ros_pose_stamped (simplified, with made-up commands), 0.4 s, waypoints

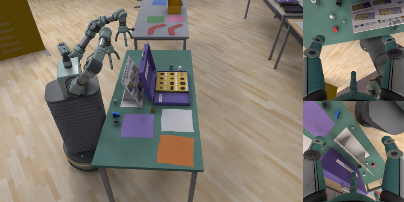R 354 -145 416, 0 0 -100, 0 100 0, 142, tips 0 -82 147, 71 41 147, -71 41 147. L 526 178 411, 0 0 -100, 0 -100 0, 142, tips 0 82 147, 71 -41 147, -71 -41 147. Base. Camera 280 -1727 1354, 18 73 -66, 96 -27 -4
right_pose: {position: {x: 0.3544, y: -0.1453, z: 0.4160}, orientation: {x: 0.000, y: -1.000, z: -0.001, w: 0.002}}
right_gripper: {position: 0.1421}
right_thumb: {thumb_x: 0.0000, thumb_y: -0.0818, thumb_z: 0.1467}
right_index: {index_x: 0.0707, index_y: 0.0408, index_z: 0.1468}
right_middle: {middle_x: -0.0707, middle_y: 0.0408, middle_z: 0.1468}
left_pose: {position: {x: 0.5255, y: 0.1783, z: 0.4111}, orientation: {x: -1.000, y: 0.000, z: 0.001, w: 0.000}}
left_gripper: {position: 0.1421}
left_thumb: {thumb_x: 0.0000, thumb_y: 0.0820, thumb_z: 0.1466}
left_index: {index_x: 0.0711, index_y: -0.0410, index_z: 0.1465}
left_middle: {middle_x: -0.0711, middle_y: -0.0410, middle_z: 0.1465}
base: {forward: 0.0000, left: 0.0000, turn_left: 0.000}

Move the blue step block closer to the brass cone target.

right_pose: {position: {x: 0.3463, y: -0.1763, z: 0.3997}, orientation: {x: 0.049, y: -0.999, z: 0.000, w: 0.002}}
right_gripper: {position: 0.1222}
right_thumb: {thumb_x: 0.0000, thumb_y: -0.0698, thumb_z: 0.1467}
right_index: {index_x: 0.0591, index_y: 0.0338, index_z: 0.1470}
right_middle: {middle_x: -0.0591, middle_y: 0.0348, middle_z: 0.1470}
left_pose: {position: {x: 0.5255, y: 0.1789, z: 0.4111}, orientation: {x: -1.000, y: 0.000, z: 0.000, w: 0.000}}
